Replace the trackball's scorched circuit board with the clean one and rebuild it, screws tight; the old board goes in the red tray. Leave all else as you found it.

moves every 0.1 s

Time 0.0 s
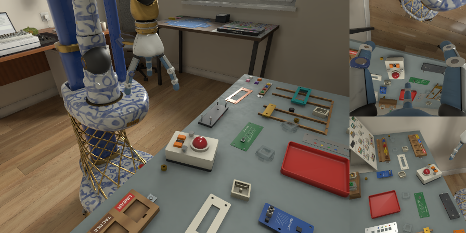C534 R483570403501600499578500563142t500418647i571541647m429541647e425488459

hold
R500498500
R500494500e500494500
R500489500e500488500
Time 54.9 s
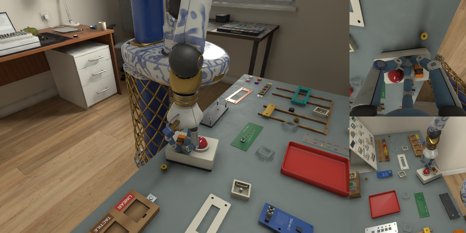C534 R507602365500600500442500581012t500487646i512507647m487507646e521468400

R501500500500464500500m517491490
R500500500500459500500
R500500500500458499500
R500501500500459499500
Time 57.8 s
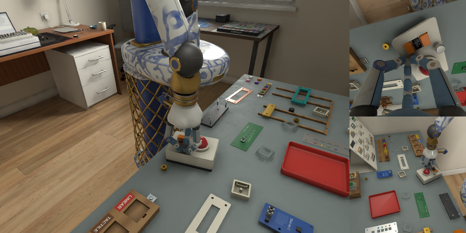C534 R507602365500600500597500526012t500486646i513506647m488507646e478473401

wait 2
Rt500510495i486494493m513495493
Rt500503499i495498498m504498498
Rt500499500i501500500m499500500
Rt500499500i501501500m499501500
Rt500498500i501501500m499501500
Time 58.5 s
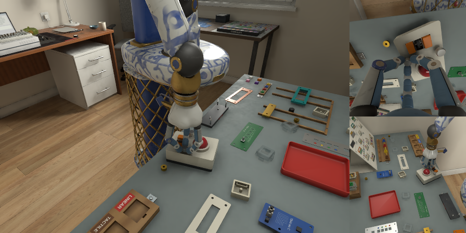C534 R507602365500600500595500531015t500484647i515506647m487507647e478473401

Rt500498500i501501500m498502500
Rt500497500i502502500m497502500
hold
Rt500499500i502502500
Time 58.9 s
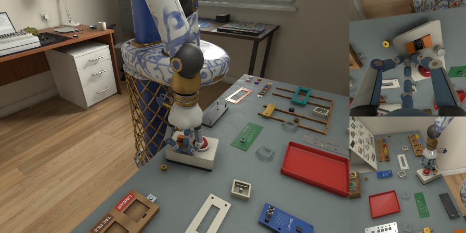C534 R507602365500600500595500531021t500481647i516508647m484509647e478473401

hold
R500499500500504500500
R500497500500525500500i500501499
R500496500500548500500
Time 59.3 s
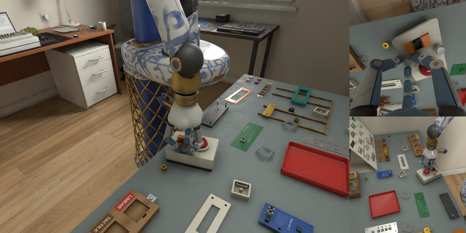C534 R507602365500600500599500517022t500481647i517509647m484509647e479472402

R500497500500559501500
R500499500500561501500e520492499
R500500500500562501500
R500500500499562501500i500503501
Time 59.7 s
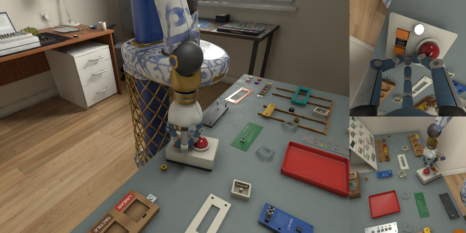C534 R507601365500600500576500435021t500481647i516507646m484509647e488468401

R501501500499562501500
R500500500500562501500
R499499500500562500500
R500499499499562500500
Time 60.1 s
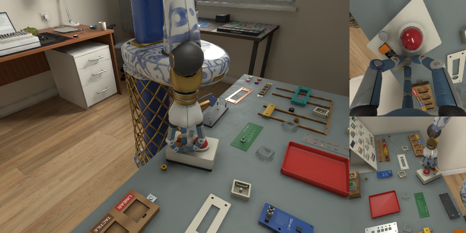C534 R507601365500600500496500400022t500481647i517510647m484510647e498466401

R500500500499561501500
R500500500500561501500e518499499
R500500500500561501500
R500499500500562500500
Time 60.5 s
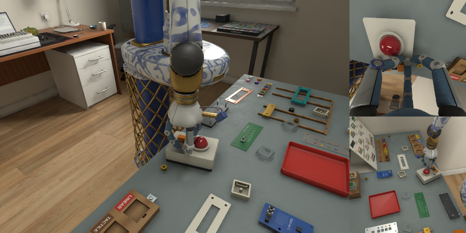C534 R507601365500600500419500441022t500481647i517510647m484510647e506466401

R501499500499562500500
R500500500500562501500
R500500500500561501500
R500500500500561501500
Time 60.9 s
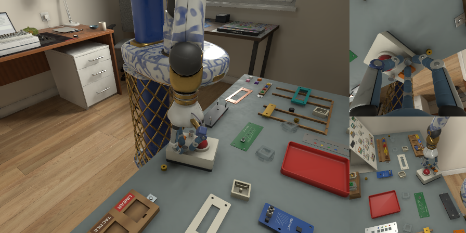C534 R507601364500600500404500527022t500481647i517510647m484510647e514466401

R500501500500561501500e518503499
R500503500499557501500
R500503500499536500500
R500501500500514500500
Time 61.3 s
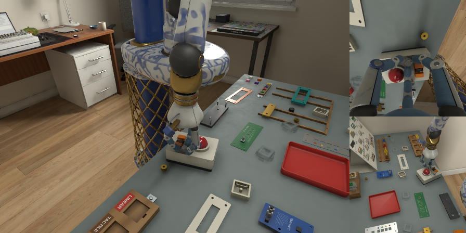C534 R507602365500600500448500586022t500481647i517510647m484510647e521467401

hold
hold
Rt500504500i497498500m503499500
Rt500506500i495497500m504497500
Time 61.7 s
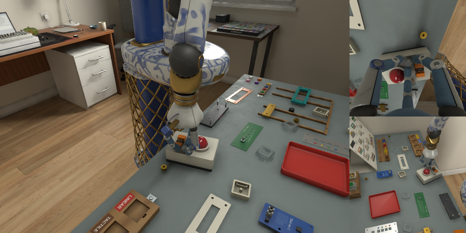C534 R507602364500600500450500587021t500482647i516510647m484509647e521468401

Rt500506500m504497500
Rt500506500i495497500m501499500
Rt500503498i496497498m504498498
Rt500508495i490494494m511494494
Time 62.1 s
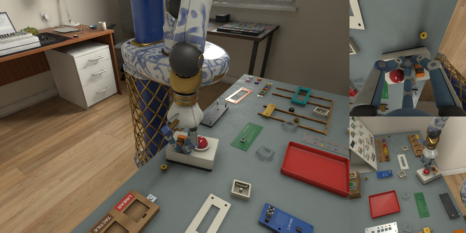C534 R507602364500600500450500586014t500486647i513508647m486508647e521468401

Rt500509494i488493492m514492492
Rm513493493
R500500500500496500500
R500499500500475500500
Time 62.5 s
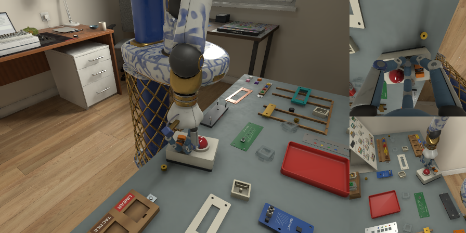C534 R507602364500600500444500583013t500487646i513507646m487507646e521468400

R500499501500452500500
R500499501500441499500t500509496i488494493
R500499501500439499500t500511495i486493492m515492492
R500500500500438499500t500512494i484492491m516492491
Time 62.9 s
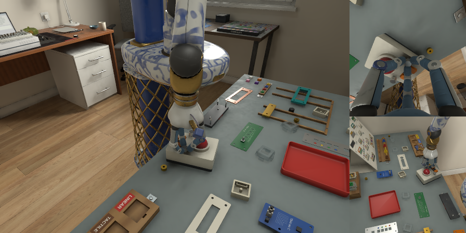C534 R508602365500600500401500514012t500487646i513507646m487507646e514467400

R500500500501438500500t500513494
R500499500501438500500m517492491
R500500500500439499500m517492490e477500501
R499500500500438499500
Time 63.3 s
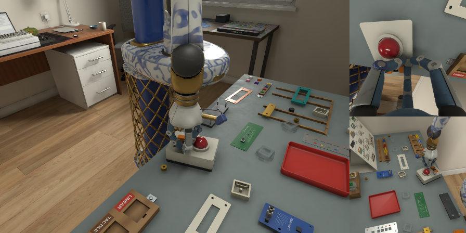C534 R508602365500600500428500431012t500487646i512507646m487507646e506466400

R499499500500439499500
R500500499501439499500
R500500499501439499500
R500500499500438499500
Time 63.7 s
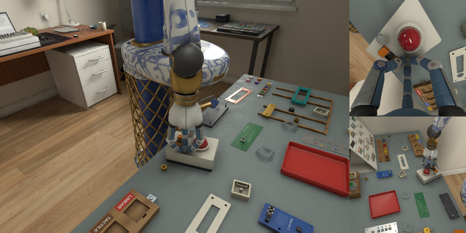C534 R507602365500600500509500400012t500487647i512507646m487507646e498467401

R500500499500438499500e476504501
R501500499500438500500
R501500499500439500500
R501500499501439499500
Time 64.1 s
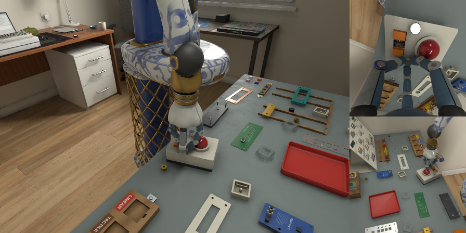C534 R507602365500600500584500445012t500487647i510509646m486506646e489469401

R501501500501439499500e474510501
R501501500500438500500t500513493i487489491m519495491
R501500500500442500500
R501500500500463500500
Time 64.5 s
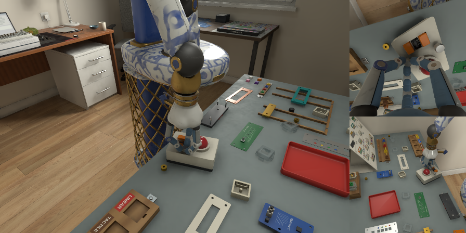C534 R507602364500600500598500519012t500487647i511508646m486506646e479473401

hold
R502500501500498500500i486488490m518495490
hold
R501500501t500510495i490491493m514496493
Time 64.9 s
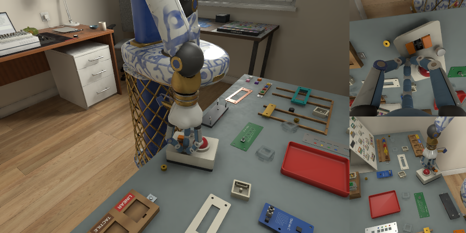C534 R507602364499600500595501532012t500487647i512507646m487506646e478473401

Rt500504498i496498498m505499498
Rt500499500i500501500m499500500
Ri500501500m499501500
Rt500499500i501501500m498501500
Rt500498500i502502500m498502500
Rt500498499i502502500m498502500
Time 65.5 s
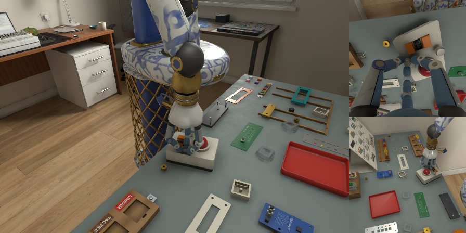C534 R508602365500600500595500531018t500483647i514509647m484507646e478473402

Rt500498499m499501500
hold
R500500500t500499500
R500500500500504500500i501500500m500501500
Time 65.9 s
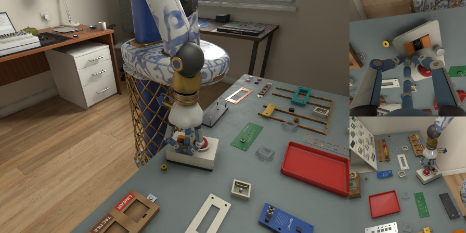C534 R508602365500600500595500530021t500481646i515510647m483508646e478473401

R500498500500525500500i501499500
R500496500500547500500e513491501
R500497500500559500500e518491500
R500499500500561501500
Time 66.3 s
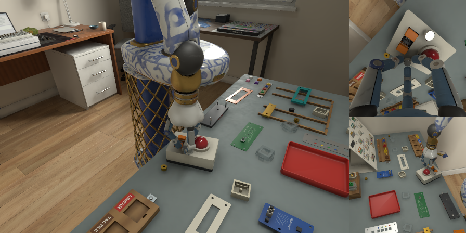C534 R507601365500600500593500464021t500481646i516509647m483509646e483470402

R500499500500562501500
R501499499499562501500
R501500499499562501500e520495499
R500500500500562501500
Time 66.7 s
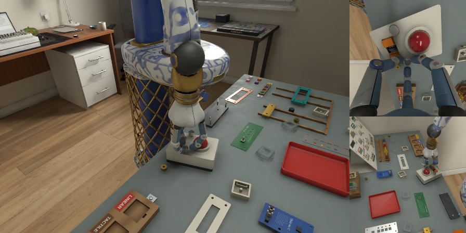C534 R508601364500600500529500404021t500481646i516509646m483509646e493467401

R499500500500562500500
R500500500500562500500
R500500500500561501500
R500499500500561501500
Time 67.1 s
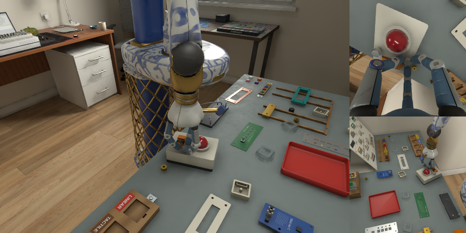C534 R508601365500600500443500418021t500481646i516509646m483509646e501466401

R500499500499561501500
R500500500499561501500
R500500500500561501500
R500500499500561501500
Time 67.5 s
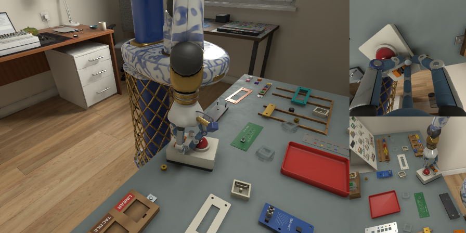C534 R508601364500600500400500494021t500481646i516509646m483509646e510466401

R501499499499561501500e517501500
R501500500499561501500
R500502500500561500500
R500503500500557500500
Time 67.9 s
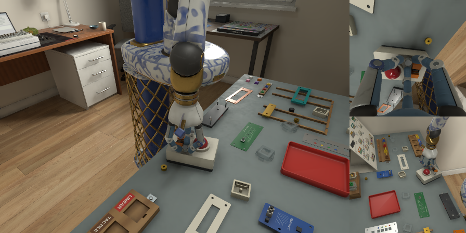C534 R508602364500600500432500574021t500481646i516509647m483509646e518467401

R500502500500537501500
hold
R500500500
hold
Rt500502500i498499500m502499500
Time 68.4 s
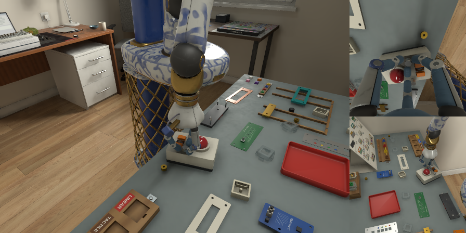C534 R508602364499600500450499586021t500481646i516509647m483509646e521468401

Rt500504500i496498500m504498500
Rt500504500m504498500
Rt500504500i498499500m504498500
Rt500504500i500500499m501500500
Rt500501499i496498498m503499498
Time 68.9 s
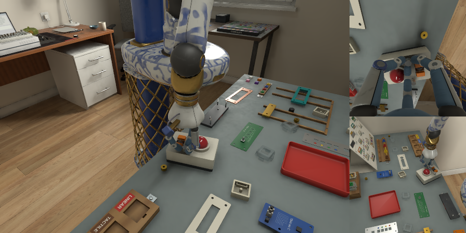C534 R508602364499600500449499586015t500486646i514508647m486508647e521468401

Rt500506497i489494495m509495495
Rt500510494i484490491m515491491
R500500500500496500500t500512494i483490490m517491491
R500500500500476499500
R500499500500453499500m516492491
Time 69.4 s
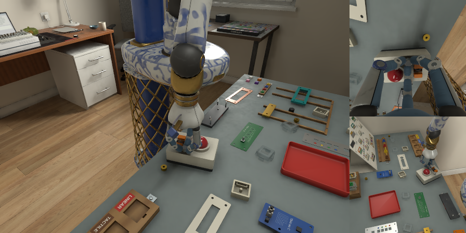C534 R508602364500600500431500573012t500487646i513507646m487507646e520468400

R500499500500440499500t500510495i485491492m514493492
R500500500500438499500t500511495i484491491m516492491
R500500500500439499500t500511494
R500500500500439499500
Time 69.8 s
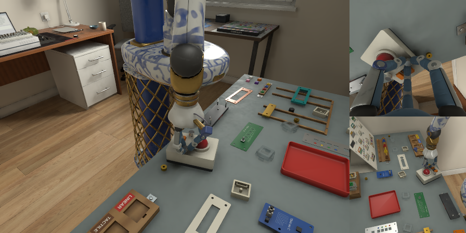C534 R508602364500600500400500491012t500487646i512508646m487506646e512466400

R500500500500438500500e478499500
R500500500500439500500
R500500500501438499500
R500500500501438499500
